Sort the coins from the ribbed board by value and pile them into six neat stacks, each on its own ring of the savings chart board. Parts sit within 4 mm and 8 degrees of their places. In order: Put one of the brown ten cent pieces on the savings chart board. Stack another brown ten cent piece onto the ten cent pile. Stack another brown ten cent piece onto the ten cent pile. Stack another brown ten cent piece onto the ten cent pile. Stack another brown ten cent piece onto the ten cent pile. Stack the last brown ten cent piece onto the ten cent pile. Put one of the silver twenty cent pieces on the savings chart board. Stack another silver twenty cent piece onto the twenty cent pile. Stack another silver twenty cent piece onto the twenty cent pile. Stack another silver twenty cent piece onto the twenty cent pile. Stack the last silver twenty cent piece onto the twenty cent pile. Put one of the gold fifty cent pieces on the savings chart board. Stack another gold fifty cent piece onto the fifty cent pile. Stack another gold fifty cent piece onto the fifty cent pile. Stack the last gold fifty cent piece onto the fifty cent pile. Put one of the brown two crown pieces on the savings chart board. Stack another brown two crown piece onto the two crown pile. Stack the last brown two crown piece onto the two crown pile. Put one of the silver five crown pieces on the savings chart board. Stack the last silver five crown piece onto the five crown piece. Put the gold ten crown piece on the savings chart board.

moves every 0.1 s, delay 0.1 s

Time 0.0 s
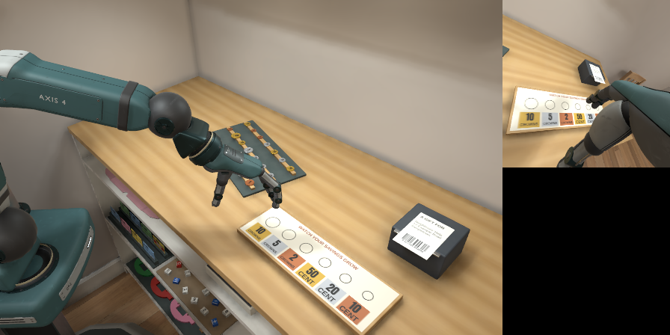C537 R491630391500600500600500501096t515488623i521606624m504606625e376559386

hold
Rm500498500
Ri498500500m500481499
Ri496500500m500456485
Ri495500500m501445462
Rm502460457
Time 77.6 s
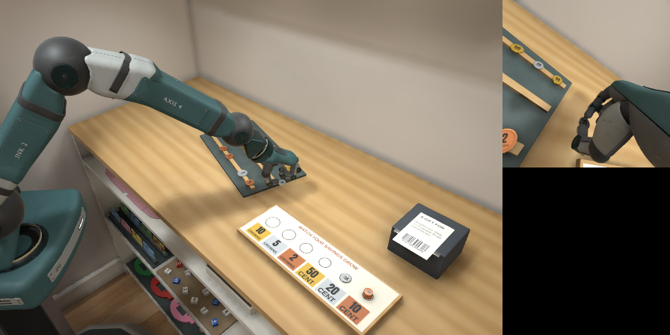C537 R513665441500600500595500533007t518531607i518562608m507544564e418563404

R520500450500509500500
R521500450500509500500
R521500451500509500500
R521500451500509500500
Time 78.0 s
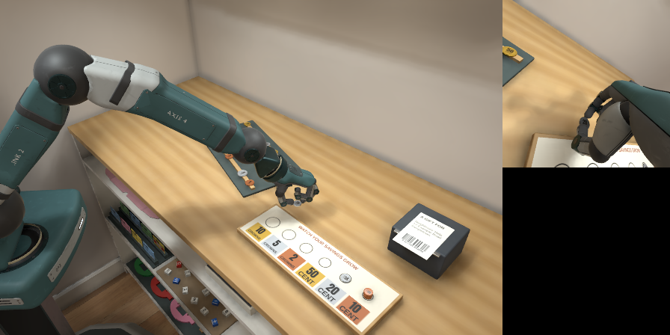C537 R522665421500600500598500519007t518531607i518562608m507545562e422564397

R521500451499508500500
R521500451499508500500
R520500451500508500500
R520502451500508499500
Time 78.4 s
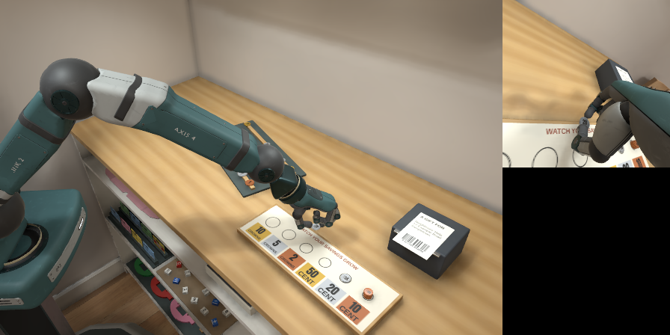C537 R531665398499600500600501505007t518531607i518562608m507545562e427569388

R520505452500508499500
R517507457500507500500
R514507465500505500500
R510507475500504499500
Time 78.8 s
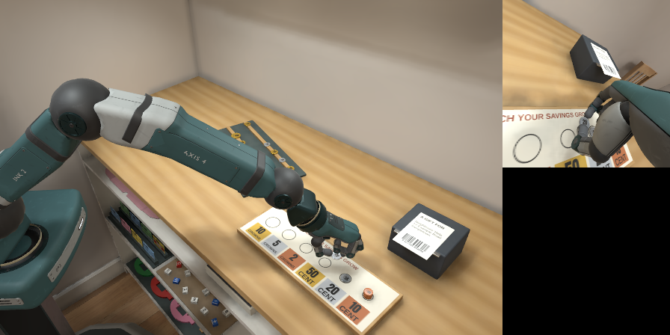C537 R538667381499600500600501495007t518531607i518562608m507545562e431573382

R506506484
R503503491
R500501497500500500500
R499500499500500500500
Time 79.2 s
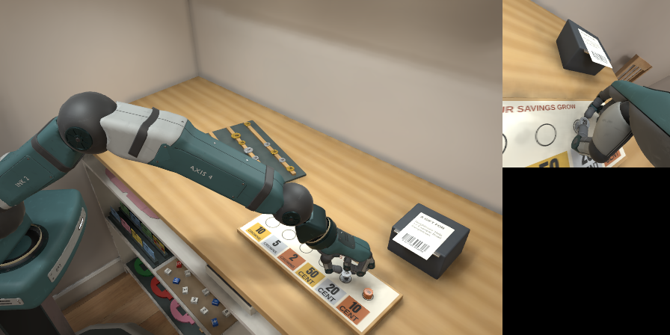C537 R542669373500600500600500491007t518531607i518562608m507545562e434577379

hold
R500501500
R500505500
R500508500
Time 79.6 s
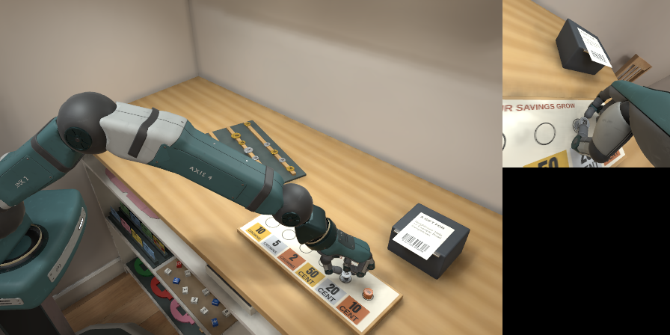C537 R541669373500600500600500491007t518531607i518562608m507545562e434577379

R499507500
R499504500t500504498i501494497
R500502500t500501499i500498499
Rt500499500i500501500
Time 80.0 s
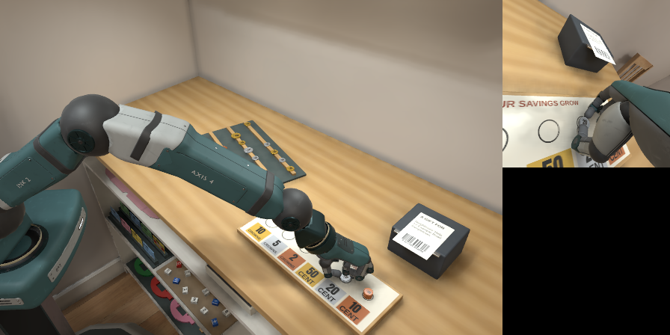C537 R541672373500600500600500491007t518531607i518562608m507545562e435578379

Rt500497500i500503500
R500500500
Rt500499500m500500501
R500499500t499499500i499502500m500499505
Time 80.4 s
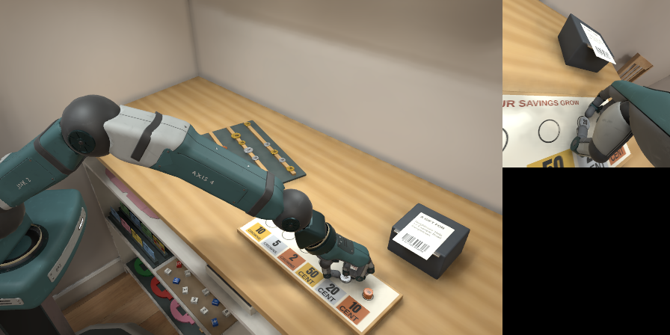C537 R541672373500600500600500491011t518528607i518564608m507545563e435578379

R500496500m500499506
R500492501m500500506
R499489504500499500500m500500506
R497488510500498500500m500500505
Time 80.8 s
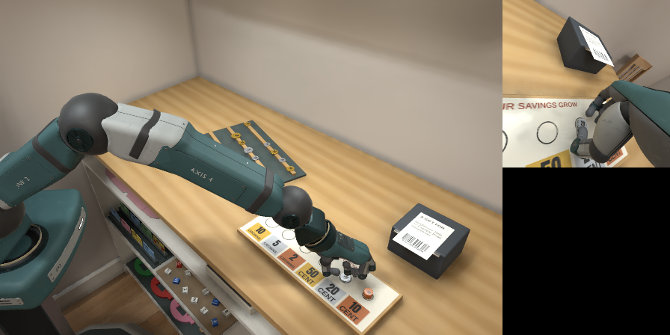C537 R541670373500600500600500491012t517528607i517566608m507544569e434577379

R494488520500497500500
R492488530500495500500m500500502
R490493540500494500500
R488497547500492500500
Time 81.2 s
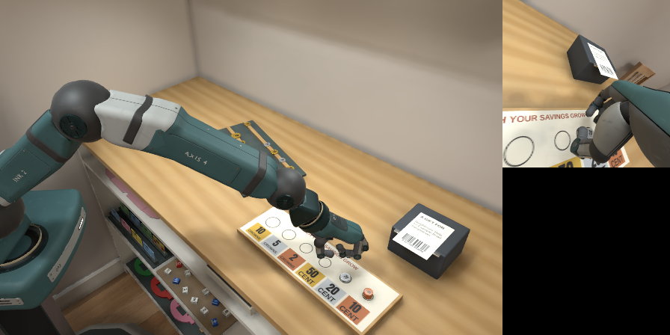C537 R539665383501600500600499497012t517528607i517566608m507543574e431573383

R487500551500492501500
R487500552500492501500
R486500552500491500500
R486500552500491500500
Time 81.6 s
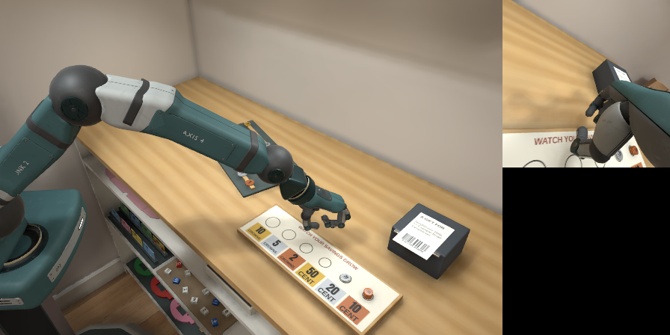C537 R533665405500600500600500509012t517528607i517566608m507543574e428570390

R486499553500491500500
R487500553500491500500
R487500552500492500500
R486500552501492500500
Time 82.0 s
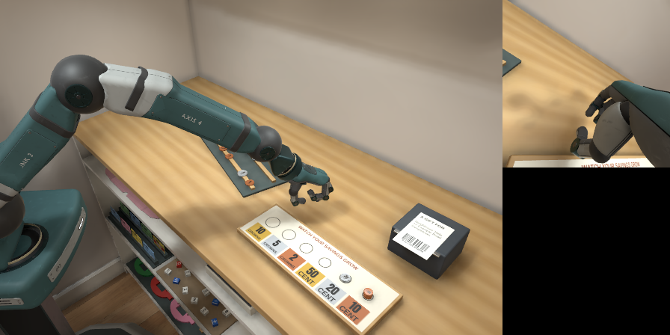C537 R527665429500600500597500524012t517528607i517566608m507543574e426569400

R486500552500491500500
R486500552500491500500
R486500552500491500500
R486501552500492500500
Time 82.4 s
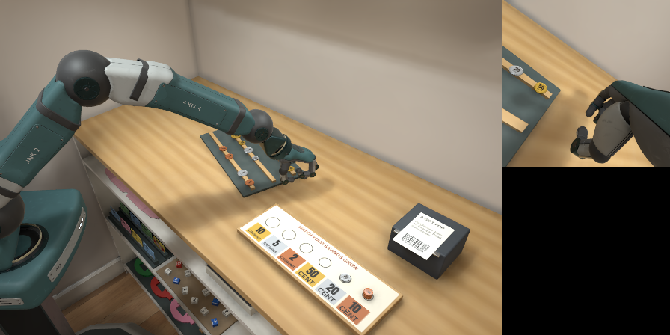C537 R522665448500600500593500536012t517528607i517566608m507543574e424569407

R486503552500492500500
R486506551500492500500
R488507545500493500500
R490508537500494500500
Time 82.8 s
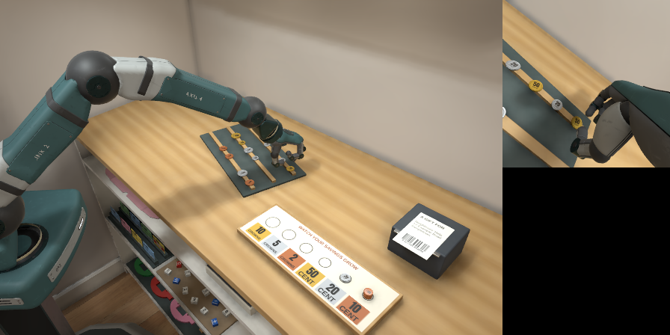C537 R517667470500600500588500547012t517528607i517566608m507543574e424573416

R493507527501496500500
R495507517501498500500
R497504508
hold
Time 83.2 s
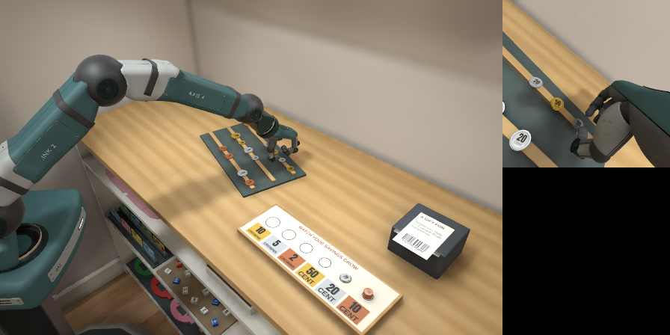C537 R515670480500600500586500552012t517528607i517566608m507543574e424577421

R499500501
hold
hold
R500504500
R500508500
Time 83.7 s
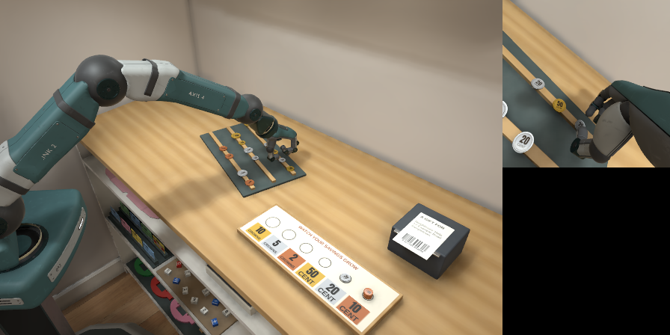C537 R514670480500600500586500552012t517528607i517566608m507543574e424577421

R500507500
R500504499
R500502499
hold
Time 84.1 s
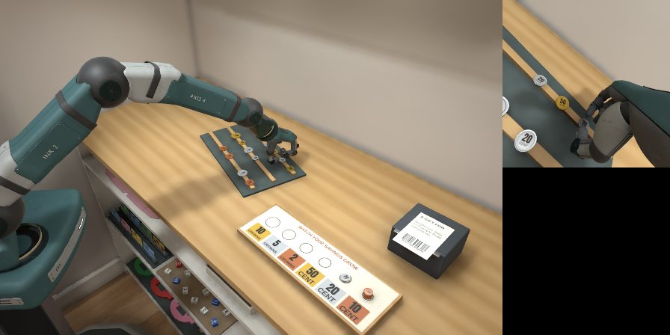C537 R514673480500600500586500552012t517528607i517566608m507543574e425578422

hold
Rt500505500i501494500
hold
Ri501494500
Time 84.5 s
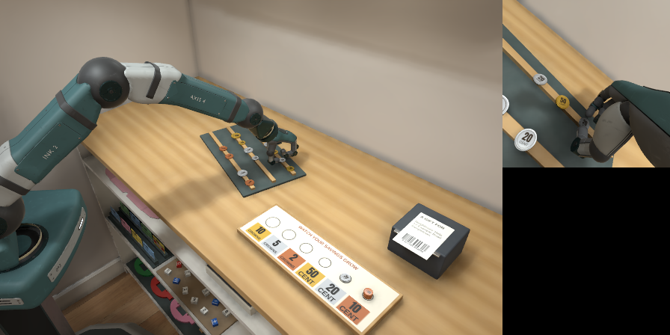C537 R515673480500600500586500552008t517530607i518563608m507543574e425578422

Rt500500499i500499499
Ri500497498
Rt501503498i501495497m500500497
Rt501505497i501494497
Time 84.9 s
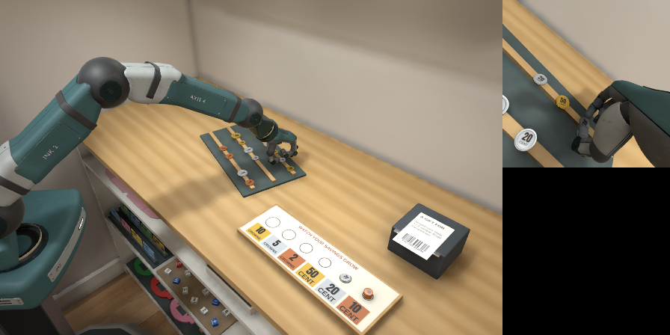C537 R515673480500600500586500552007t518530607i518561608m507543573e425578422

Rt500503498i500496498m500500497
R500498500t499501499i500498499m500500497
R500494500m500500497
R500490498m500500497
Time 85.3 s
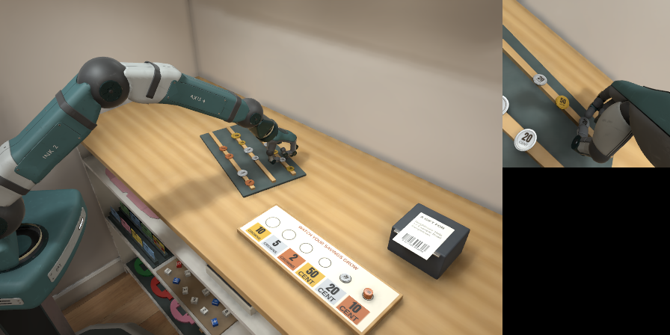C537 R515672480500600500586500552007t518531606i518561608m507543570e425578422

R502487494500501500500
R504487485500502500500
R506487475500504500500
R510489464500506500500
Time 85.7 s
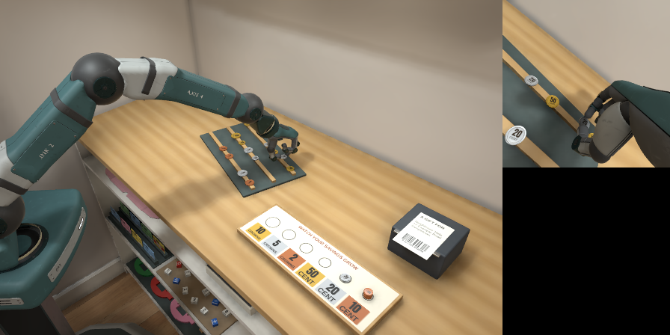C537 R516667476500600500587500550007t517531606i518561608m507543567e424576420

R512495455500507500500
R514499450500508500500
R514499449500509500500
R514499448500509500500
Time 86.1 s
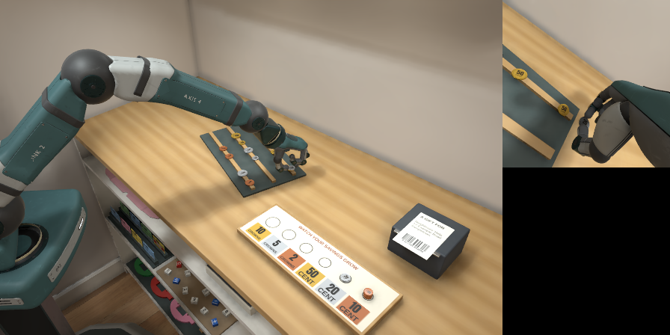C537 R520665457500600500592499539007t517531606i518561608m507543567e424571412

R514500448499509501500
R514500448499508500500t500501499
R514500447499509500500i501497499m500501499
R514500447500509500500
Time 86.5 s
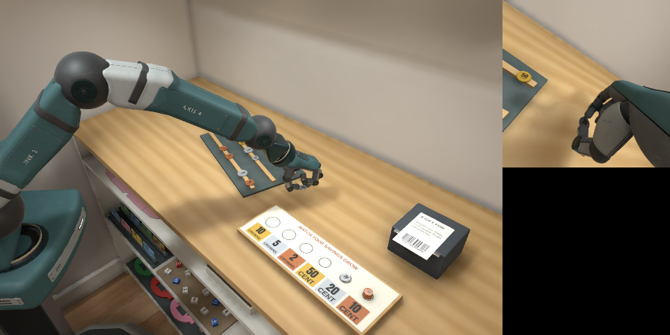C537 R526665435500600500596500527007t517531606i518561608m507543567e425569404

R514500448500509500500
R514500448500509500500i500497498
R514500447500509500500
R513500447499508500500
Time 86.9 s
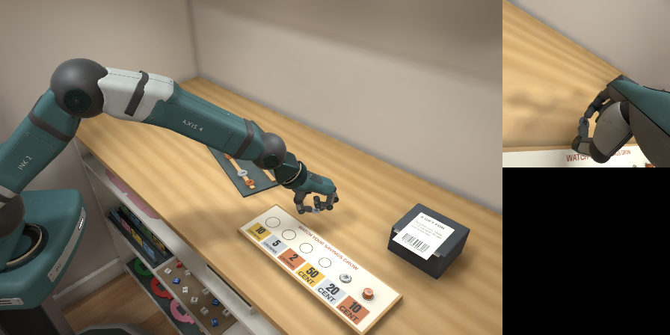C537 R532665413500600500599500513007t517531606i518561608m507544566e427569395

R513500448499508500500
R514501448500509500500
R514504448500509500500
R512505451500508500500
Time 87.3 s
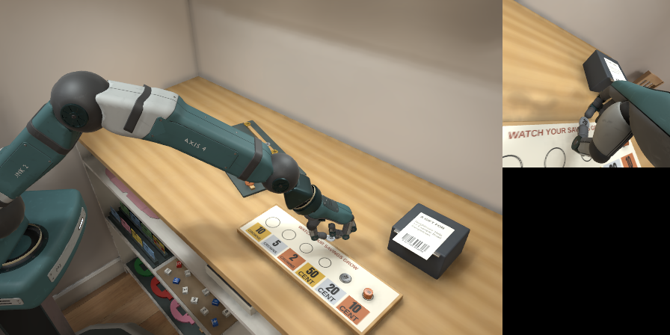C537 R537665391500600500600500500007t517531606i518561608m507544566e430571387

R510505458500506499500
R508506468499504499500
R505506478500503500500
R503505487500502500500
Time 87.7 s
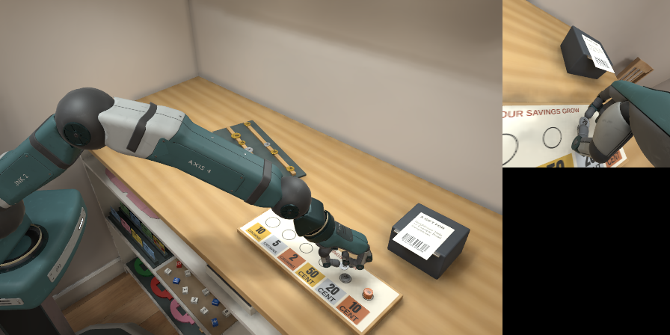C537 R541668375500600500600500492007t517531606i518561608m507544566e433575381

hold
hold
hold
R499504499
R499508499
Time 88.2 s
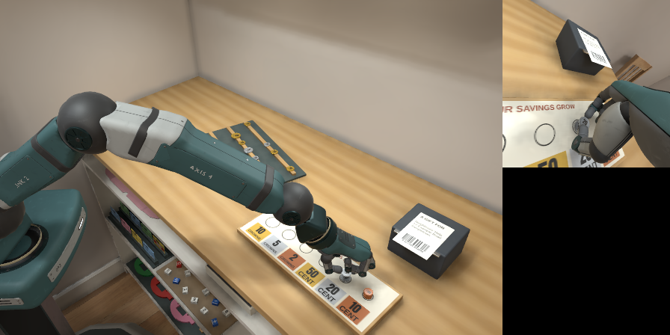C537 R541669373500600500600500491007t517531606i518561608m507544566e434577379

R499508500
R500505500i500498499
Rt500500499i500499500
Rt500499500i500501500
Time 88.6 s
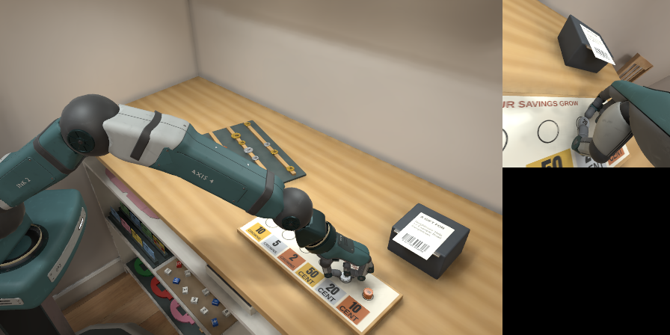C537 R541672373500600500600500491007t517531606i518561608m507544566e435578379

Rt500498500i500502500
R500499500i500501500
R500496500t500498500i500504500m500499503
R499492501m500499505
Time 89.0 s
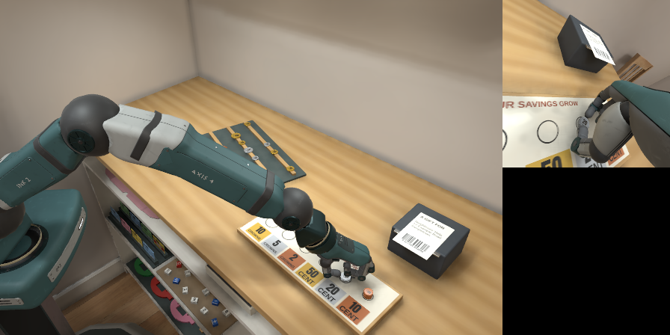C537 R541672373500600500600500491010t517529606i518563608m507544566e435578379

R498490504m500500506
R496489509500499500500
R492489519500497500500m500500503
R488489528500495500500
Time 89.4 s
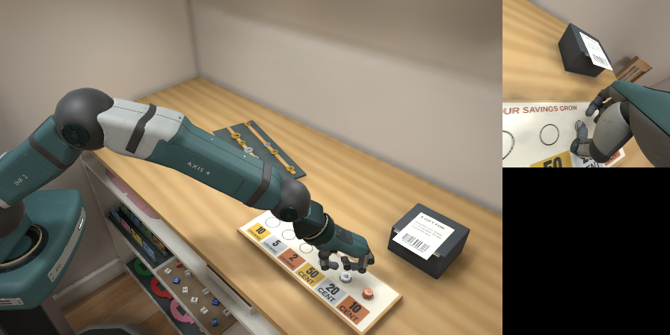C537 R540667376500600500600500492012t518528606i518566608m507544573e433575380

R483494537500494500500
R481498545500493500500
R480499548500492500500
R479500548500491501500
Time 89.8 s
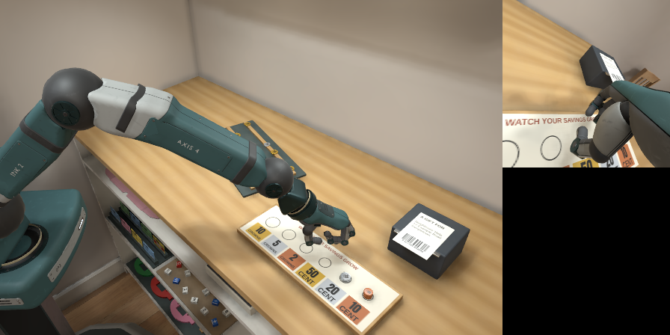C537 R533665393501600500600499502012t518528606i518566608m507543574e428569386

R479500549500491501500
R480500549500492500500
R479500549500492500500
R479500549500491501500
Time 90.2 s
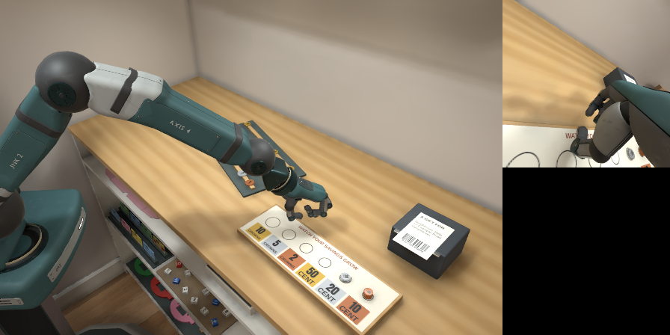C537 R523665416500600500599500517012t518528606i518566608m507543574e422564395

R479500550500491500500
R479500550500491500500
R479500549500491500500
R479500549500491501500
